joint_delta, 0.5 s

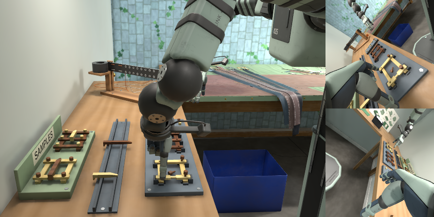R joints 104 77 46 131 30 2 -115, 328 -207 68, -1 0 -100, 36 93 -1, 81, tips 13 -10 103, 18 89 104, 3 90 105, -11 90 102. L joints 110 18 -27 84 -62 -25 -84, 458 287 64, 1 0 -100, -8 100 0, 61, tips 12 11 103, 13 -89 104, 5 -36 63, -8 -34 55. Torso joints 818. Base. Camera 440 859 399, 3 -94 -34, -100 -3 1

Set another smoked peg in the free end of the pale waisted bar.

L522490499572530574522470t500477501i500518501m500500500r500500500 B500500500
